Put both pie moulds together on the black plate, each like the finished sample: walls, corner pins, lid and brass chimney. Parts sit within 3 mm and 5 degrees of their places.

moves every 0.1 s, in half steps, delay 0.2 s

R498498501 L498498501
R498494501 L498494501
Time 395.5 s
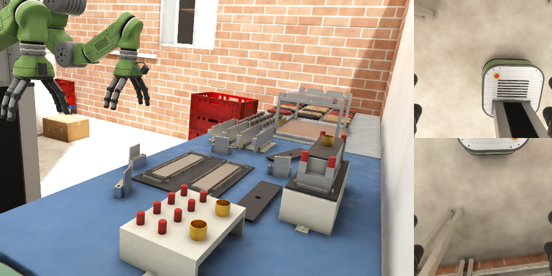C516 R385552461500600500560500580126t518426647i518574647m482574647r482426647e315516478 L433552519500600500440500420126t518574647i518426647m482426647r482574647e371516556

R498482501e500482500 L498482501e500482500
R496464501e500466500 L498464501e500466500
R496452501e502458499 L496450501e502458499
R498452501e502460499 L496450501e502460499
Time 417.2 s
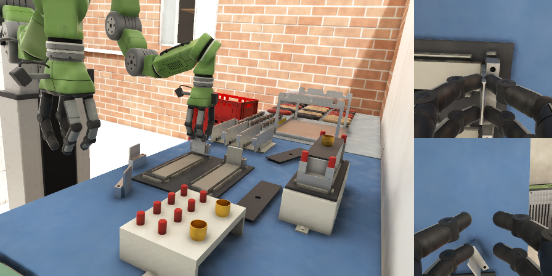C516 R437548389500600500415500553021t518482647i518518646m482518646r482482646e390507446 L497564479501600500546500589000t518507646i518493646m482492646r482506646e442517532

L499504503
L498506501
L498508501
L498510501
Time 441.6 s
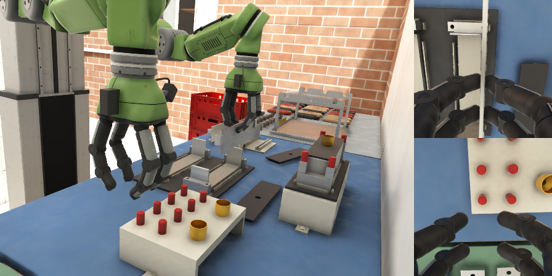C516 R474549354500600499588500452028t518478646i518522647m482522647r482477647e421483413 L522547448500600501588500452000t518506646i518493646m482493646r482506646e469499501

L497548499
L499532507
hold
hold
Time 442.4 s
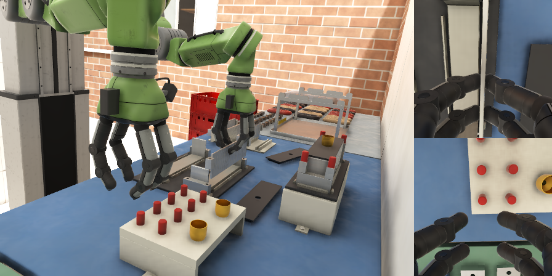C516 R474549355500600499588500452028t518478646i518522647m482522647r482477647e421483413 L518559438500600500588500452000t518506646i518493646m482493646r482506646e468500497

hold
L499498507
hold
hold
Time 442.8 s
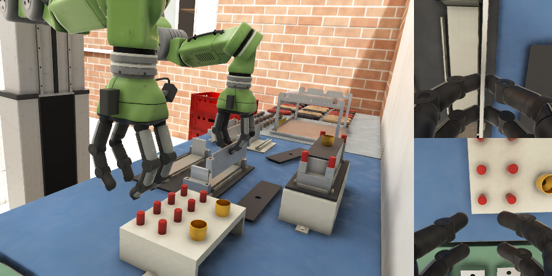C516 R474549354500600499588500452028t518478646i518522647m482522647r482477647e421483413 L518559438500600500588500452000t518506646i518493646m482493646r482506646e468500498

hold
L495500503500498500500
L490502503
L493504504
L496508505
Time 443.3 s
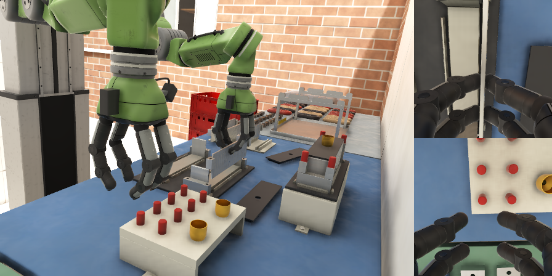C516 R474549354500600499588500452028t518478646i518522647m482522647r482477647e421483413 L518559438500600500588500452000t518506646i518493646m482493646r482506646e467500498

L498512504
L499514503
L499506503
L498500504497500499500
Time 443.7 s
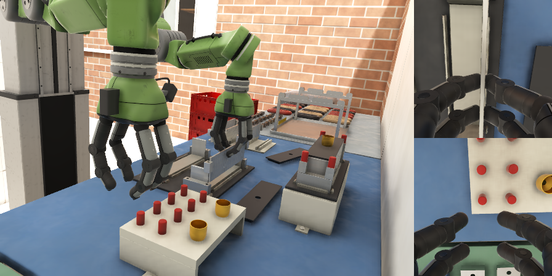C516 R474549355500600499588500452028t518478646i518522647m482522647r482477647e421483413 L517561439500600500588500453000t518506646i518493646m482493646r482506646e467501498

hold
hold
hold
L499496503
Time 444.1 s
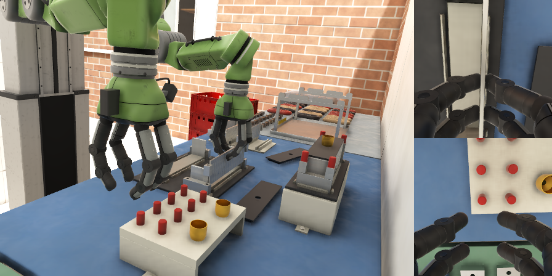C516 R474549354500600499588500452028t518478646i518522647m482522647r482477647e421483413 L517563439500600500588499453000t518506646i518493646m482493646r482506646e467502499

hold
L499496503
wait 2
L499498503
L498504504t500476486i500537475m500535475r500466477
L498508504
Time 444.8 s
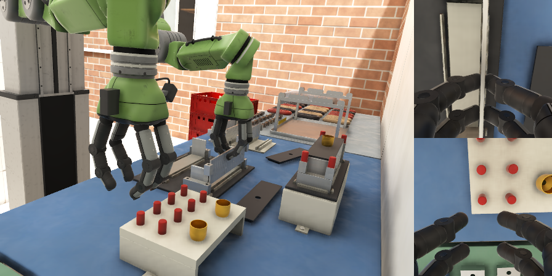C516 R474549354500600499588500452028t518478646i518522647m482522647r482477647e421483413 L517563438500600499588499453000t518506646i518493646m482493646r482506646e467502499

L498510505
L498508505
L498508504
L498508504
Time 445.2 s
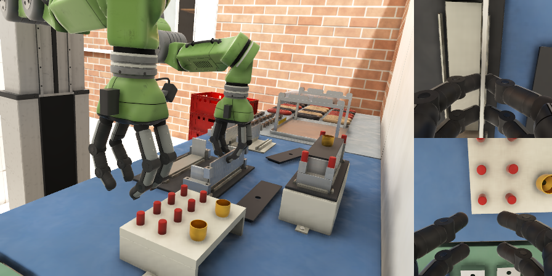C516 R474549355500600499588500452028t518478646i518522647m482522647r482477647e421483413 L517565439500600500588500453000t518506646i518493646m482493646r482506646e467502499

L498508504
L498508504
L499508503
L498508504
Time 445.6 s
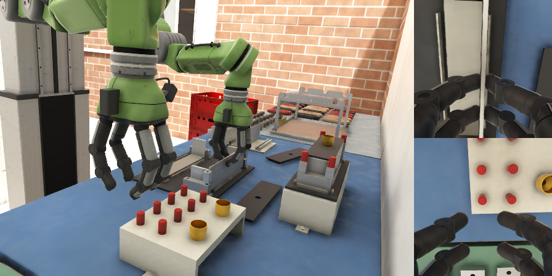C516 R474549354500600499588500452028t518478646i518522647m482522647r482477647e421483413 L517568439500600499588499453000t518506646i518493646m482493646r482506646e467502499

L498504504
L498502504
hold
hold
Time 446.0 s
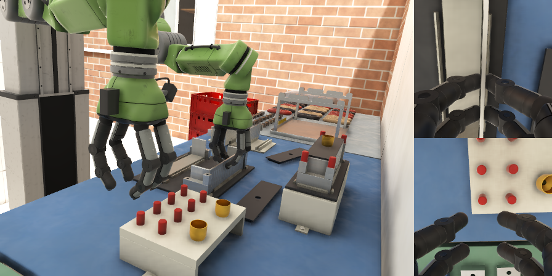C516 R474549355500600499588500452028t518478646i518522647m482522647r482477647e421483413 L517569439500600499588499453000t518506646i518493646m482493646r482506646e467502499

Lt500484492i500525486m500525486r500476487
Lt500496498i500507497m500506497r500494497
Lt500501500i500499500m500499500r500501500
Lt500501500i500499500m500499500r500501500
L498502504t500501500i500499500m500499500r500501500
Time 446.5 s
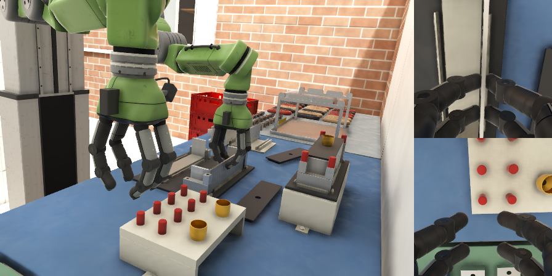C516 R474549355500600499588500452028t518478646i518522647m482522647r482477647e421483412 L517569439501600499588499453000t518508646i518492647m482492646r482507646e467502499

L498496504t500502500i500498500m500498500r500502500
L499474503t500507500i500493500m500493500r500507500
L499452507t500510499i500490499m500491500r500510499
L504444523t500507500i500492500m500493501r500508500
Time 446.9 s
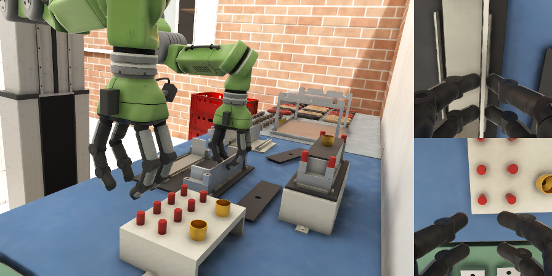C516 R474549354500600499588500452028t518478646i518522647m482522647r482477647e421483412 L517569439500600499588499453003t518510647i518490647m482490646r482509647e467503499

L511448544i500496500
L521460578m500499500
L529474603
L534486616
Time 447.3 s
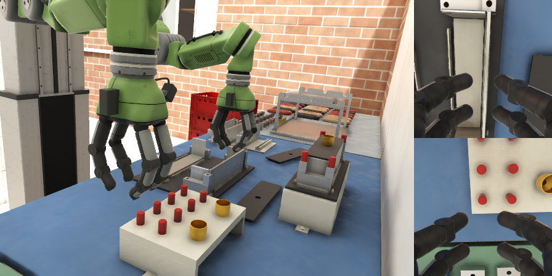C516 R474549354500600500588500452028t518478646i518522647m482522647r482477647e421483413 L519557445501600499588499453021t518518647i518482647m482482647r482518646e466503502

L534492621
L534496621
L533496619
L534496621503500501500
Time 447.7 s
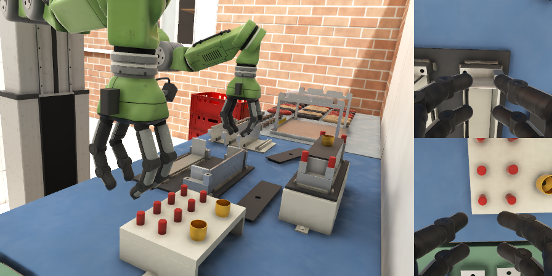C516 R474549355500600499588500452028t518478646i518522647m482522647r482477647e421483412 L526554469501600498588499453021t518518647i518482647m482482646r482518647e466509515

L535494618
L535494618
L533496619
L533498619
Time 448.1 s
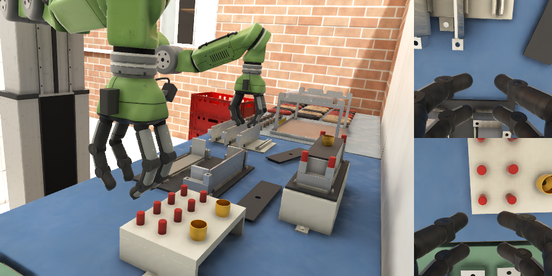C516 R474549355500600499588500452028t518478646i518522647m482522647r482477647e421483412 L534553495500600499588499453021t518518647i518482647m482482646r482518647e466512527

L531500616
L529510608
L524520592
L516532560503502501500
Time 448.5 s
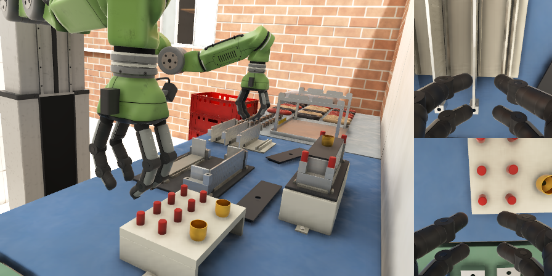C516 R474549355500600499588500452028t518478646i518522647m482522647r482477647e421483412 L541553518500600499588499453021t518518647i518482647m482482646r482518647e468513536

L506536527
L499526507
hold
Le501516497
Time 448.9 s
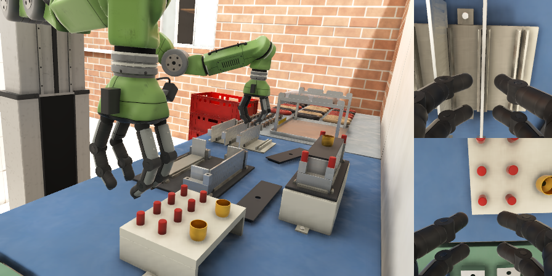C516 R474549355500600499588500452028t518478646i518522647m482522647r482477647e422483412 L545561532499600500588501452021t518518647i518482647m482482646r482518647e470514541

hold
hold
hold
hold
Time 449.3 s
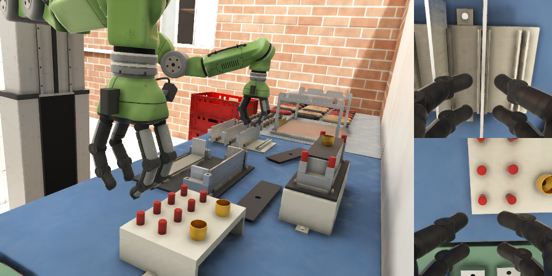C516 R474549355500600499588500452028t518478646i518522647m482522647r482477647e421483412 L545561531500600500588500452021t518518647i518482647m482482646r482518647e470516541

hold
L497498499
L496498498
hold
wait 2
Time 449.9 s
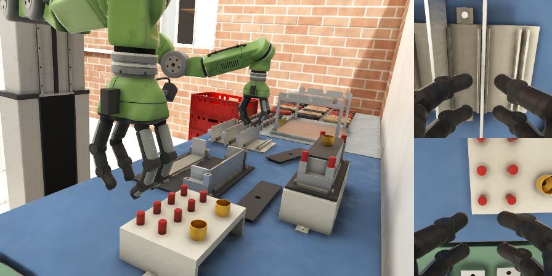C516 R474549355500600499588500452028t518478646i518522647m482522647r482477647e422483412 L545561531500600500588500452021t518518647i518482647m482482646r482518647e470516541

L497516502499500498500
L497534502
L497534502
L499526503499500498500
L499514503
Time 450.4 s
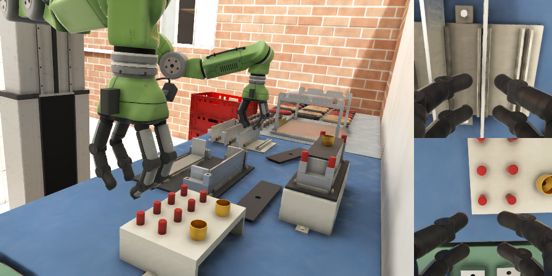C516 R474549355500600499588500452028t518478646i518522647m482522647r482477647e422483412 L544564531500600500588500452021t518518647i518482647m482482646r482518647e469517541

L497504502
hold
hold
Lt500497500i500503500m500502500r500497500
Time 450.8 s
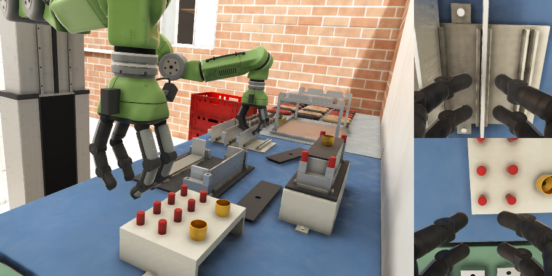C516 R474549355500600499588500452028t518478646i518522647m482522647r482477647e422483412 L545569531501600499588499452021t518518647i518482647m482482646r482518647e468518542

Lt500495500i500505500m500505500r500495500
Lt500495500i500505500
Lt500495500i500505500m500505500r500495500
Lt500495500i500505500m500505500r500495500
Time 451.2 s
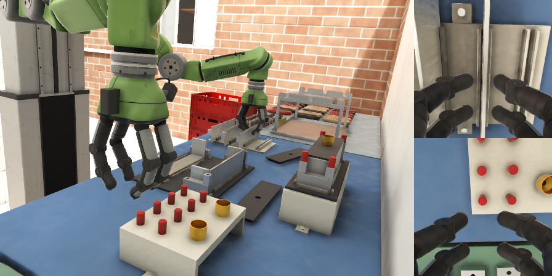C516 R474549355500600499588500452028t518478646i518522647m482522647r482477647e422483412 L544569531501600500588499452016t518516647i518484647m482483646r482516647e468518542

Lt500495500i500505500m500505500r500495500
Lt500495500i500505500m500505500r500495500
Lt500495500i500505500m500505500r500495500
Lt500500499i500501500m500501500r500495500
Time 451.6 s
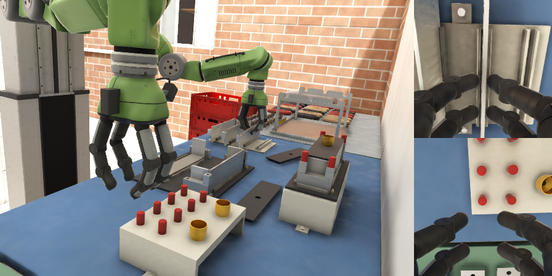C516 R474549355500600499588500452028t518478646i518522647m482522647r482477647e422483412 L544569531501600500588499452005t518510647i518489647m482489647r482511647e468518541

Lt500490495i500515493m500514493r500486493
Lt500481489i500528483m500528484r500474484
Lt500474484i500537474m500536475r500465475
Li500536475
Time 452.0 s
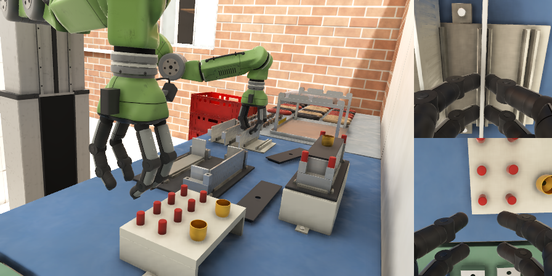C516 R474549355500600499588500452028t518478646i518522647m482522647r482477647e422483412 L544569531501600500588499452000t518507646i518492647m482492647r482507647e468518542

Lt500476485
Lr500467477
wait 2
L497472499
L496450493
L484446468
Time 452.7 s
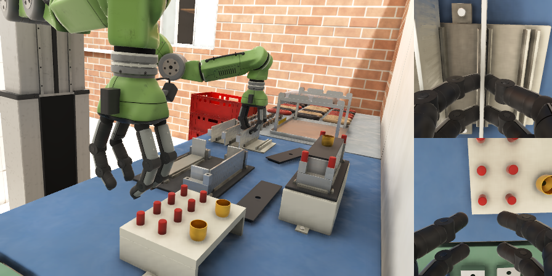C516 R474549355500600499588500452028t518478646i518522647m482522647r482477647e421483412 L544569531501600500588499452000t518506645i518493646m482493646r482506646e468518542

L470450439
L457460412
L450470395
L447478390499500503500
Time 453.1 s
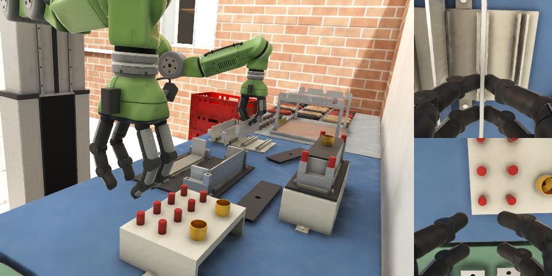C516 R474549355500600499588500452028t518478646i518522647m482522647r482477647e421483412 L541559524501600500588499452000t518506645i518493646m482493646r482506646e467517539

L446482388
L446484388
L447482390
L447482390
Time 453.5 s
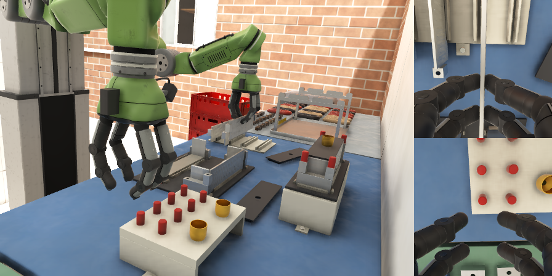C516 R474549355500600499588500452028t518478646i518522647m482522647r482477647e422483412 L532554504501600500588499452000t518506645i518493646m482493646r482506646e462515531

L445482391
L445482391
L448484392
L448490392
